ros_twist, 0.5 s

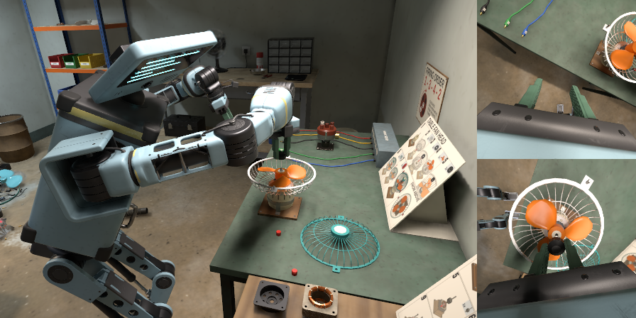R 571 14 1014, 1 -1 -100, 95 30 1, 31. L 432 286 1042, 42 -6 -91, -15 -99 0, 55. Base. Camera 328 -951 1467, 9 90 -43, 99 -12 -4

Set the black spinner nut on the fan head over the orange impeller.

right_twist: {linear: {x: 0.001, y: 0.001, z: -0.039}, angular: {x: 0.00, y: 0.00, z: 0.01}}
right_gripper: {position: 0.000}
left_twist: {linear: {x: 0.000, y: 0.000, z: 0.000}, angular: {x: 0.00, y: 0.00, z: 0.00}}
left_gripper: {position: 0.055}
cmd_vel: {linear: {x: 0.000, y: 0.000}, angular: {z: 0.000}}
